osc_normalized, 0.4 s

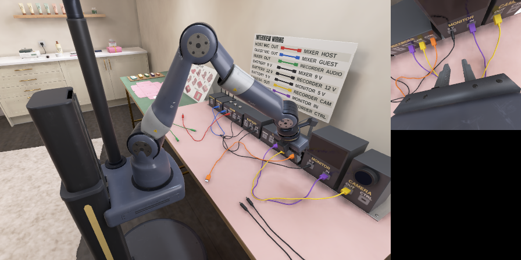R 552 -232 960, 46 0 -89, 0 -100 0, 31. Base. Camera -43 -600 1429, 38 77 -51, 89 -45 -1

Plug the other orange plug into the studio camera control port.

[-0.242, 0.147, -0.072, 0.027, 0.172, -0.455, 0.42, 0.000, 0.000, 0.000]
